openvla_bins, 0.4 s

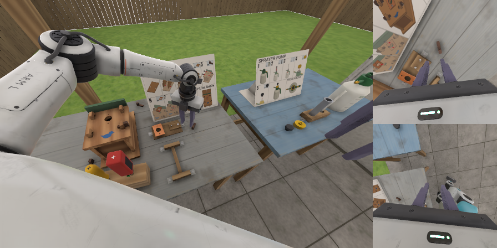R 340 43 268, 0 62 78, 2 78 -62, 40. L 4 -9 634, 0 63 78, 90 34 -27, 38. Base. Head 17 52. Camera 565, 0 -62 -78

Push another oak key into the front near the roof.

128 128 128 128 128 128 80 149 130 140 128 119 116 75 128 128 128 128 128
